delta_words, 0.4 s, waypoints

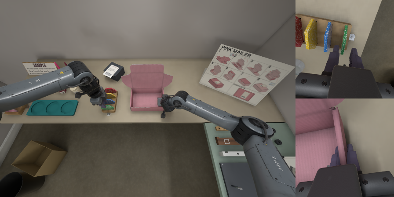R 110 726 378, -1 82 57, 100 0 1, 13. L -273 634 303, 0 100 0, 0 0 -100, 26. Base. Head 0 62. Camera 754, 0 88 47, 100 0 0

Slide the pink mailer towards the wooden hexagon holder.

R right 1 down 1 tipaway 0 close 6 L right 1 down 9 tipaway 0 B500500500
